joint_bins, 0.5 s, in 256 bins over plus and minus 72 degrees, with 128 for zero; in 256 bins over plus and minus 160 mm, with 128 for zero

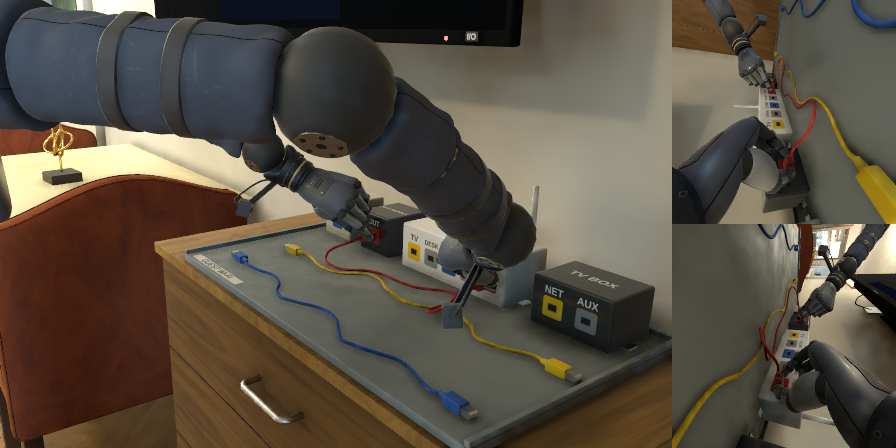R joints 88 54 -124 69 14 33 9, 669 -325 901, 77 10 -64, -6 100 8, 3, tips 16 39 123, 15 69 125, 6 45 63, -10 43 56, -22 42 51. L joints 86 15 -118 72 52 -2 -7, 676 -50 901, 68 -14 -72, 6 99 -13, 9, tips 13 -30 124, 15 -62 126, 7 -46 62, -10 -43 56, -22 -42 51. Torso joints 717. Base. Camera -26 -876 1247, 59 75 -29, 79 -61 0

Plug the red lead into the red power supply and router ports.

135 135 126 142 128 114 132 45 127 118 129 128 132 128 128 128 134 128 126 132 128 127 133 120 135 149 140 111 104 134 38 129 131 128 128 124 128 128 130 133 128 131 134 128 130 134 128 128 128 128
